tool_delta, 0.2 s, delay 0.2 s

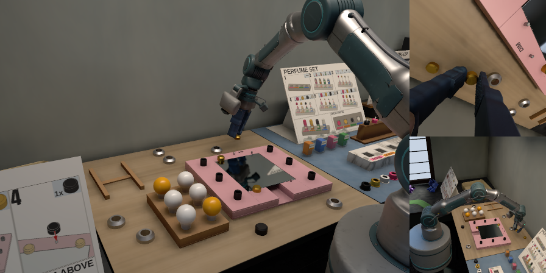R 119 456 1108, -26 96 -5, -54 -19 -82, 21. Base. Camera 514, 1 39 92, 100 -4 0

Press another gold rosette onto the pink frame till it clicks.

R574552474499501500479 B500500500
